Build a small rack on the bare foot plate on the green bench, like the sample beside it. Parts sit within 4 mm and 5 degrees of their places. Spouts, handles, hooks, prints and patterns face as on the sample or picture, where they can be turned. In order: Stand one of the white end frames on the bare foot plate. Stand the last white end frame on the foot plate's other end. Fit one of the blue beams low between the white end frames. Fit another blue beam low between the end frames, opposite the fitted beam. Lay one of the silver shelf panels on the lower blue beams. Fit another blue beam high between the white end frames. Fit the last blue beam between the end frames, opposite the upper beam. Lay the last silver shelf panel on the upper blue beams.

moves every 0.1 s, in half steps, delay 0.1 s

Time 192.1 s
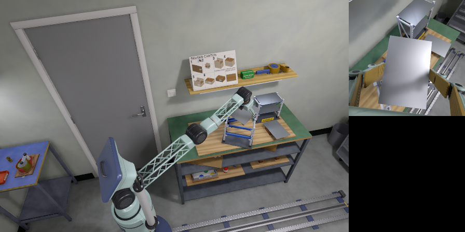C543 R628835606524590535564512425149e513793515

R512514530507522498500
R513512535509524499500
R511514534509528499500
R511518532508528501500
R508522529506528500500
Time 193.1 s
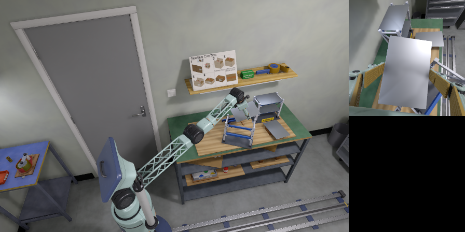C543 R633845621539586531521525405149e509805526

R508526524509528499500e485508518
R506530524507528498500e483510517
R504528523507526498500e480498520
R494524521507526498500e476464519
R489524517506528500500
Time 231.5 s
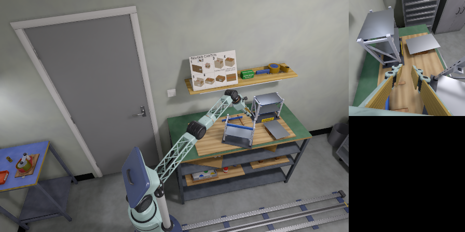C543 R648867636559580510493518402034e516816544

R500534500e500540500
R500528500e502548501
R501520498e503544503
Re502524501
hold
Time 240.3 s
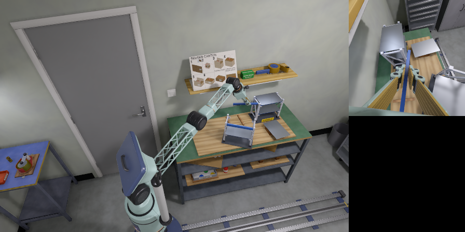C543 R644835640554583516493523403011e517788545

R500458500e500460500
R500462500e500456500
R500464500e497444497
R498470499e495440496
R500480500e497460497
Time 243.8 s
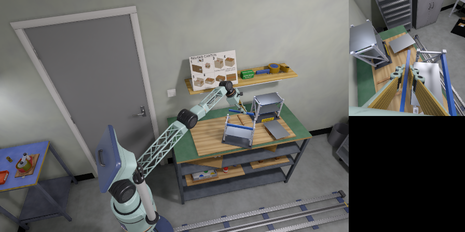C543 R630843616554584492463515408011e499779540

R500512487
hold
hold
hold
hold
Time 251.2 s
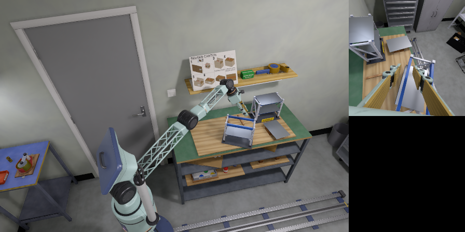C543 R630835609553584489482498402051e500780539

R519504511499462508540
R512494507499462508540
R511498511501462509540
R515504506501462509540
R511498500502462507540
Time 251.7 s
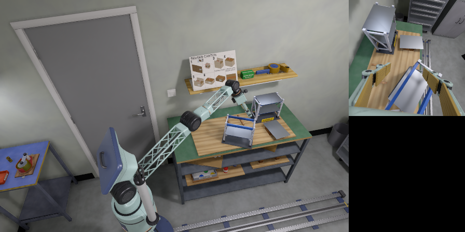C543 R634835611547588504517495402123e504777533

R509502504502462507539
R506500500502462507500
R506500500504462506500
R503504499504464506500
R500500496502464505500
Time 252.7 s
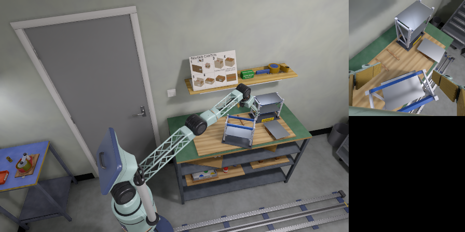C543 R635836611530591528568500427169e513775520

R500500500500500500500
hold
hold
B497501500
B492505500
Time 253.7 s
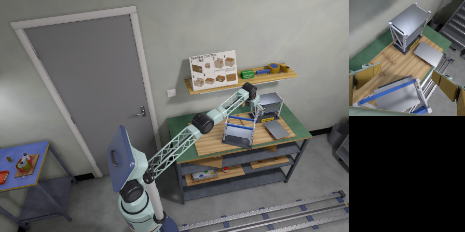C543 R650835613531591528568500427169e525775522

B451533500
B447535500
B445536500
B444537500
B444537500
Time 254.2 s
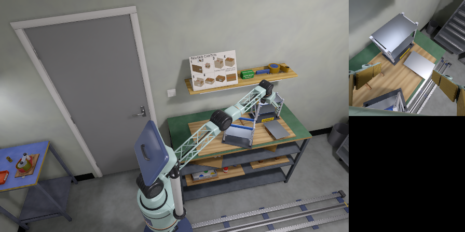C543 R683836619531591528568500427169e558775527

B446536500
B449534500
B453531500
B459528500
B465523500
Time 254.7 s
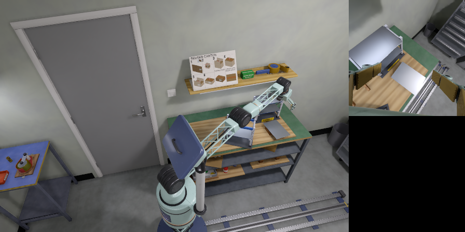C543 R717836624530591528568500427169e593775532

B472518499
B480514500
B488508500
hold
hold
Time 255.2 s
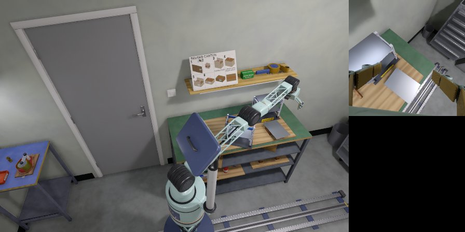C543 R731836626530591528568500427169e610776535

hold
hold
hold
hold
R500502500
R500508500e500508500
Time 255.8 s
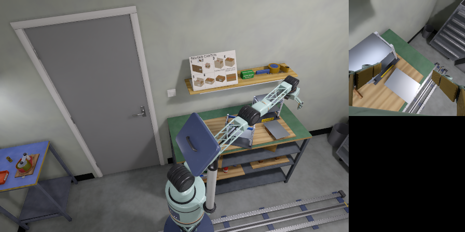C543 R731836626530591528568500427169e609775535

R500516500e500520500
R500530500e500530500
R500538500e500538500
R500546500e500542500
R500554500e500546500
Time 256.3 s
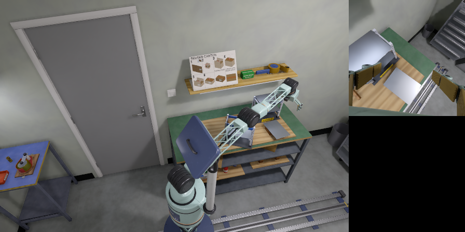C543 R731843626530591528568500427169e609784535

R500554500e502548501
R500550500e500546500
R500544500e500544500
R498542499e500542500
R500546500e500544500
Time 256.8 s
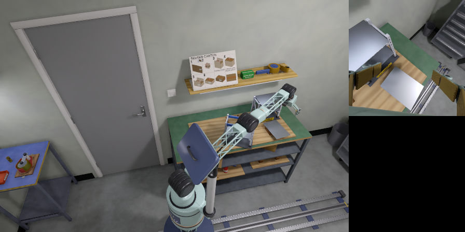C543 R731856626530591528568500427169e609794535

R500546500e500546500
R500544500e500544500
R498542499e500544500
R500544500e500544500
R500546500e500546500
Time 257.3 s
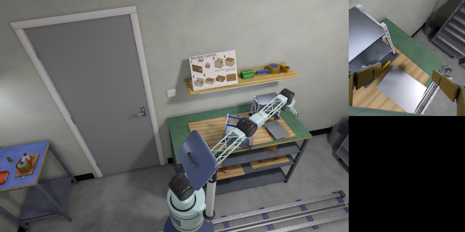C543 R731868626530591528568500427169e609806535

R500546500e500546500
R498546499e500544500
R498544499e500544500
R500542500e500544500
R500538500e500542500
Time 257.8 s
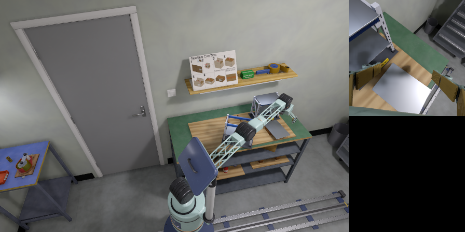C543 R731882626530591528568500427169e609821535

R500532500e500542500
R500520500e500530500
R500510500e500512500
hold
hold
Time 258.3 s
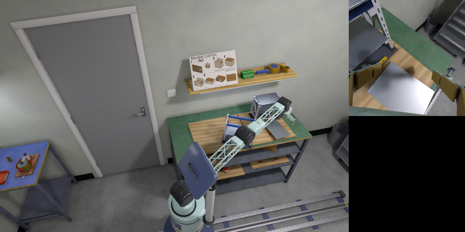C543 R731888626531591528568500427169e609827535

hold
hold
R498500499500492500500
R497502497501482503500
R494502493501474503500
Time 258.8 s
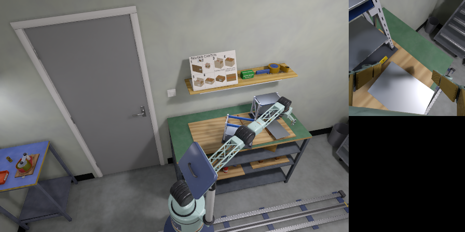C543 R730888626530591529570500428169e609827534

R494508493504468501500
R491502490506464502500
R490504486506464502500
R487512489506462502500
R482500485506462500500
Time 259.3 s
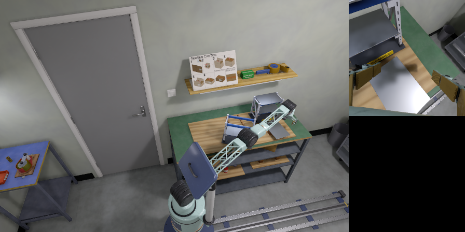C543 R729889624519590538588502452169e613829529

R487512484506464500500
R480506484506464500500
R481508482506464500500
R479510482506464500500
R477508481506464500500
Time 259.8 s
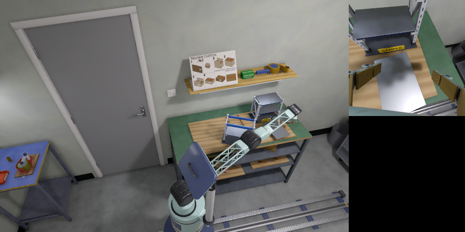C543 R724891620505588547599502485169e617829523

R475510482507464498500
R475514480509466499500
R475504480509468499500
R482512485504476500500
R483510489502484501500
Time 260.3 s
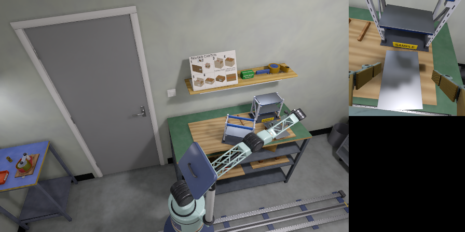C543 R719892616492585553598498518169e621831517

R489502494501492503500
R497502497
hold
R498498499500500500500
hold
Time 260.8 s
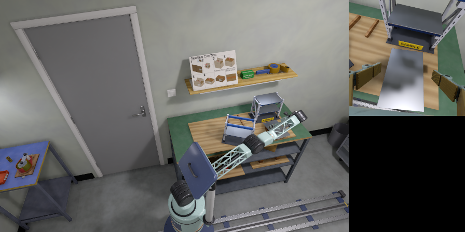C543 R716893614488584553597498525169e622835517

hold
R498514499497500501500
R496530499497498501500
R496542499497498503500
R496540499
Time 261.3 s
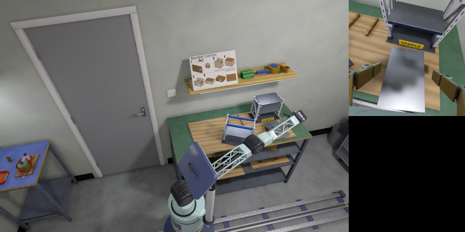C543 R716897614487585552597499526169e622836517

R497536501499500502500
R498522499
R503514499
hold
R500498500500500500500
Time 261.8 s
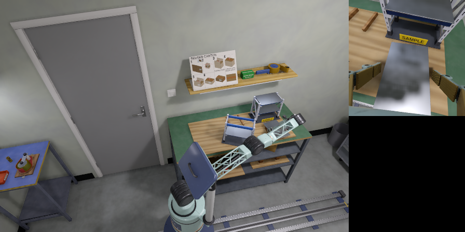C543 R716905614485585551596501527169e623840517

R500500500500500500460
R500502500500500500460
R500500500500500500460
R500502500500500500460
R500500500500500500460
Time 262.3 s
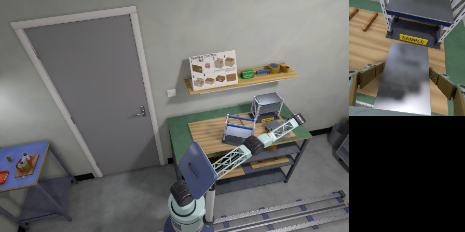C543 R716904614485585551596501527154e623840518

R506502502500500500490
R506502502501500498490
R503502503501500498490
hold
R504504501
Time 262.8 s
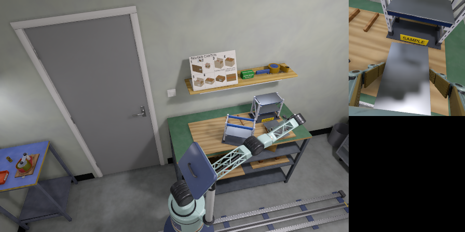C543 R715904614485585551596501527150e623840518

hold
hold
hold
R506488502
R506472502501502498500
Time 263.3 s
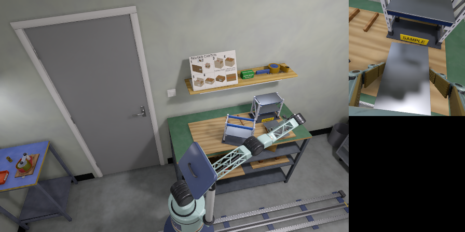C543 R715904614484585550596502527149e623842518

R504454501503502497500
R501442496
R503458499501502498500
R499476502
R498480499
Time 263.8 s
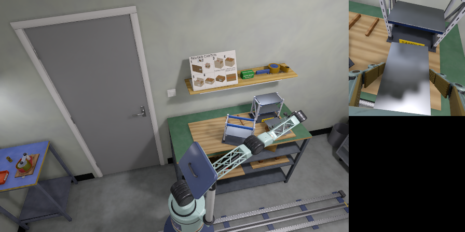C543 R716895614486585551597500526149e623838517

hold
hold
hold
hold
hold
R498498499
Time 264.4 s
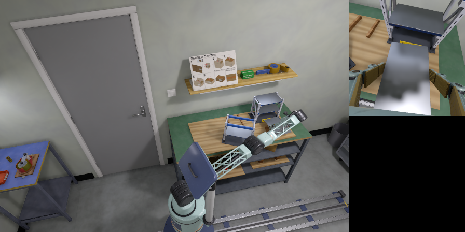C543 R716893614487585552597500526149e623839517

hold
hold
hold
hold
R500498500
R504498501500504500500
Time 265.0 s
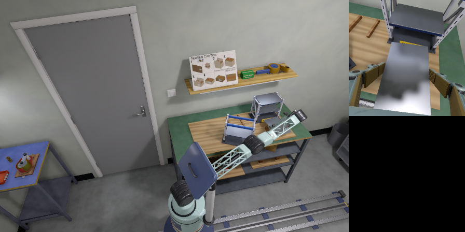C543 R715893614487585552597500526149e622837517

R508496501497510501500
R516496502497516501500
R519496505496522500500
R524494505495526502500
R528492504493532502500
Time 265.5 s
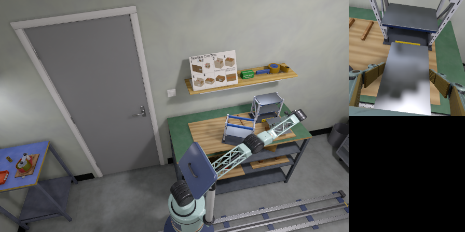C543 R718893615491585551599502514149e622834518

R530494505495534502500
R528490504493534502500
R528494504493534502500
R526496505493534502500
R527490502496536500500
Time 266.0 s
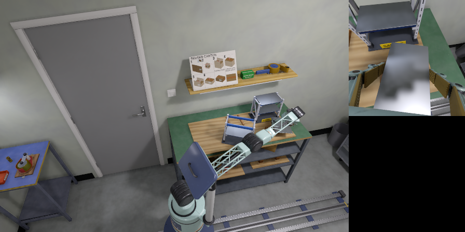C543 R726892615504589546598506479149e620834521

R525496503496536500500
R523492502494534498500
R521498508494534498500
R516498508496534499500
R515494506496534499500
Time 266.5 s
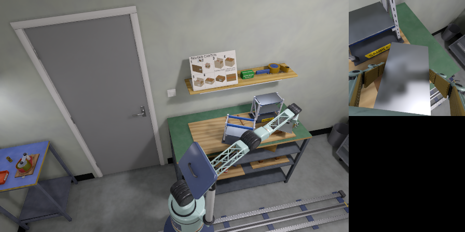C543 R732891616516591539587506451149e617830524

R513496505496530499500
R509498505496526499500
R506498507497520497500
R505498504499514497500
hold
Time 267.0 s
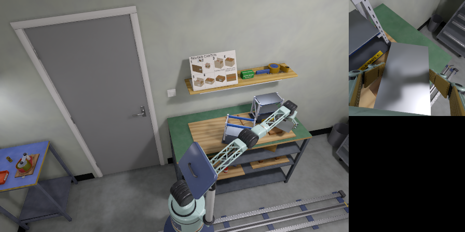C543 R734891617526592530571504429149e614829529

R502498501500502500500
R500498500
hold
hold
R500496500
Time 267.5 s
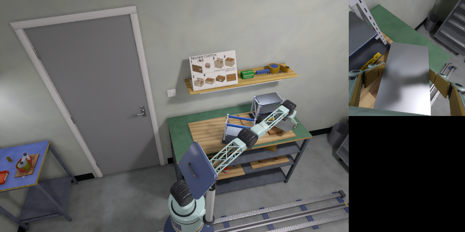C543 R735890618527592529568503427149e613829530

R500490500e500492500
R498480499e500478500
R498466499e500468500
R500460500e502466501
R500452500e502466501
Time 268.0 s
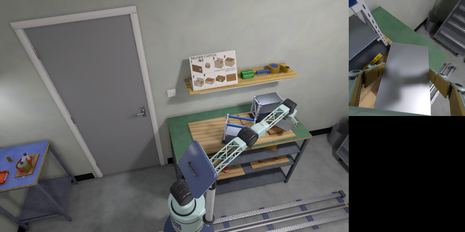C543 R735886618527592529568503427149e613825530

R500448500e504474501
R500452500e504472501
R498454499e502464501
R500460500e500462500
R500460500e500460500
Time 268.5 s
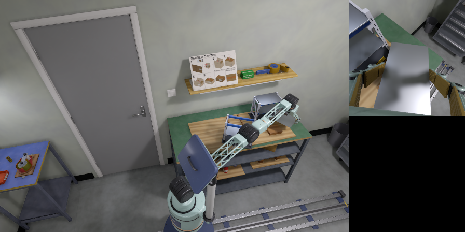C543 R735873618527592529568503427149e614816530

R500458500e500460500
R500460500e498456499
R500462500e498454499
R500462500e500460500
R499460497e500462500
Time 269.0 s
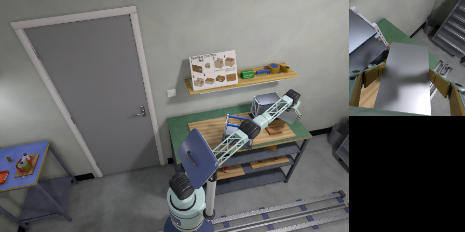C543 R735863618527592529568503427149e614805530

R500462500e500468500
R500462500e502468501
R500462500e500460500
R500460500e500460500
R500458500e500462500
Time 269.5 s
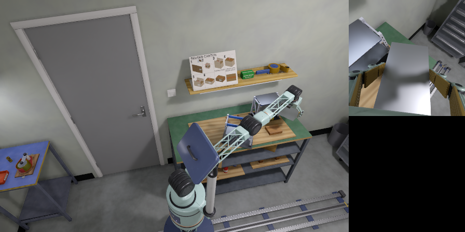C543 R735851618527592529568503427149e614793530

R500460500e500460500
R500462500e500460500
R500460500e500454500
R500458500e500456500
R498458499e498452499
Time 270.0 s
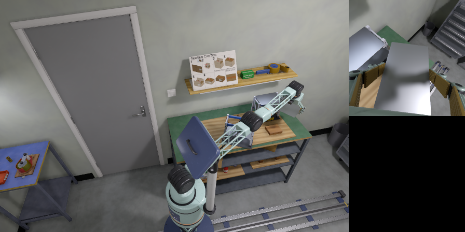C543 R735842618527592529568503427149e614784530

R500466500e498452499
R500474500e496450499
R500484500e498464499
Re500486500
R502500501
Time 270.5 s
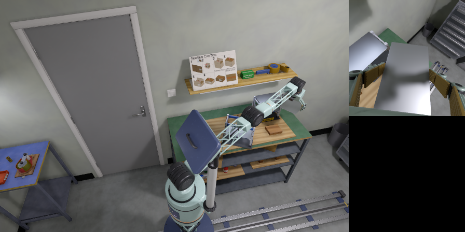C543 R735834618527592529568503427149e613773530

hold
hold
hold
B502499500
B506496500
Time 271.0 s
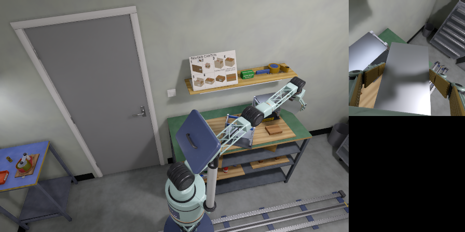C543 R735834618527592529568503427149e613773530

B513491500
B520486500
B528482500
B535478500
B540473500
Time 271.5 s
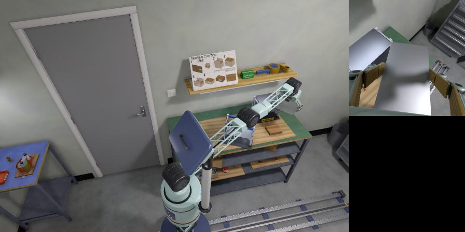C543 R725834616527592529568503427149e603774528

B545470500
B550467500
B553464500
B556463501
B557463501
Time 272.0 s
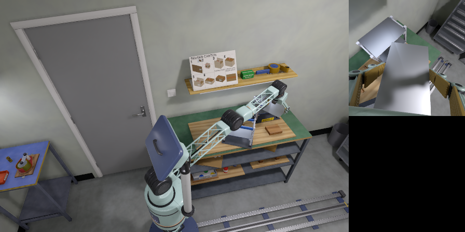C543 R694834612527592530568503427149e573773524

B557462500
B556462500
B555463500
B553465500
B550467500
